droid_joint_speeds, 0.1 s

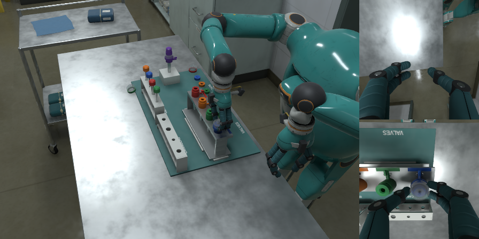R joints 106 36 -73 92 -82 91 165, 448 9 153, 0 1 -100, -7 100 1, 33, tips 0 -25 145, 12 24 147, -12 24 147. L joints 95 92 -58 111 -70 102 -145, 400 337 251, 1 0 -100, -99 17 -1, 34, tips 0 26 145, 12 -25 147, -12 -25 146. Torso joints 465. Base. Camera 857 822 945, -23 -72 -65, -95 31 0

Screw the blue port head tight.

[-0.05, -0.02, 0.07, -0.02, -0.03, 0.07, -1.54, 0.71, 0.000, -0.017, 0.000, 0.000, 0.024, 0.001, 0.000, 0.024, 0.002, 0.00, 0.00, 0.00, 0.00, 0.00, 0.00, 0.00, 0.73, 0.000, 0.000, 0.000, 0.000, 0.000, 0.000, 0.000, 0.000, 0.000, 0.000, 0.000, 0.000, 0.00]
